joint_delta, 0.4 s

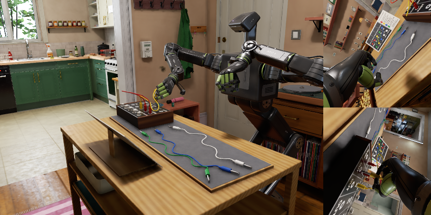R joints 116 47 -126 124 11 -42 28, 552 -138 132, 87 -23 -43, 26 97 -1, 2, tips 17 34 106, 19 56 108, 6 45 62, -10 43 56, -22 41 51. L joints 103 63 -72 141 66 -100 58, 395 237 202, 21 27 -94, -97 16 -17, 13, tips 17 -27 107, 17 -67 108, 6 -44 74, -10 -40 66, -21 -39 60. Torso joints 337. Base. Camera 1173 1041 450, -47 -84 -27, -87 50 -3

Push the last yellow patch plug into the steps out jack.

R480507511502466494508498t502512494i502488493m500500500r500500500l501499500 L500500500500500500500499t500500500i500500500m500500501r500500500l501500500 B500500500
